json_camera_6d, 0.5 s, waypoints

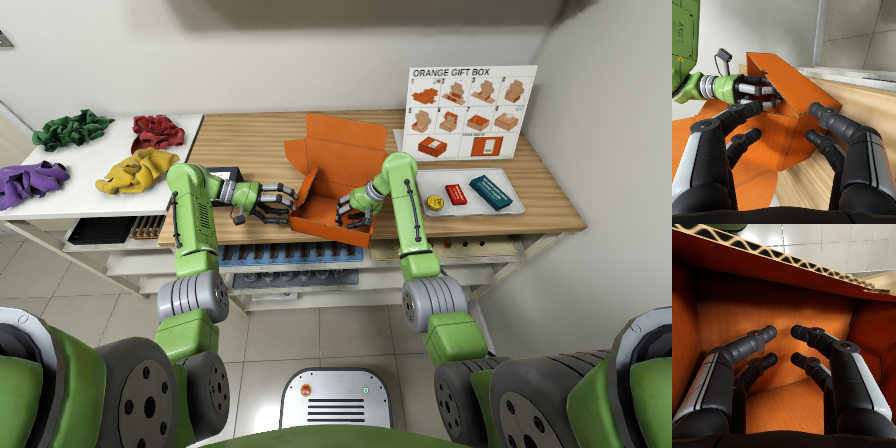R 31 -15 813, -47 45 76, -88 -32 -35, 14, tips 19 -15 146, 18 15 146, -18 16 146, -18 -16 147. L -133 -41 742, 87 25 42, -49 50 72, 51, tips 18 35 147, 18 -31 146, -18 -36 147, -18 35 146. Base. Head 0 56. Camera 1569, 0 -56 -83
{"right": {"position": [0.031, -0.015, 0.813], "rotation": [-0.087, 0.830, -0.551, -0.879, -0.324, -0.351], "gripper": 0.014, "thumb": [0.019, -0.015, 0.146], "index": [0.018, 0.015, 0.146], "middle": [-0.018, 0.016, 0.146], "ring": [-0.018, -0.016, 0.147]}, "left": {"position": [-0.133, -0.041, 0.742], "rotation": [0.026, 0.829, -0.559, -0.488, 0.499, 0.716], "gripper": 0.051, "thumb": [0.018, 0.035, 0.147], "index": [0.018, -0.031, 0.146], "middle": [-0.018, -0.036, 0.147], "ring": [-0.018, 0.035, 0.146]}, "base": [0.000, 0.000, 0.000], "head": [0.001, 0.977]}

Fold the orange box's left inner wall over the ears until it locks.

{"right": {"position": [0.032, -0.007, 0.819], "rotation": [-0.088, 0.823, -0.561, -0.876, -0.332, -0.350], "gripper": 0.025, "thumb": [0.020, -0.025, 0.149], "index": [0.018, 0.016, 0.146], "middle": [-0.018, 0.016, 0.146], "ring": [-0.018, -0.021, 0.149]}, "left": {"position": [-0.116, -0.038, 0.748], "rotation": [0.029, 0.827, -0.562, -0.691, 0.423, 0.587], "gripper": 0.060, "thumb": [0.018, 0.036, 0.147], "index": [0.018, -0.041, 0.148], "middle": [-0.018, -0.035, 0.147], "ring": [-0.018, 0.035, 0.146]}, "base": [0.000, 0.000, 0.000], "head": [0.001, 0.977]}
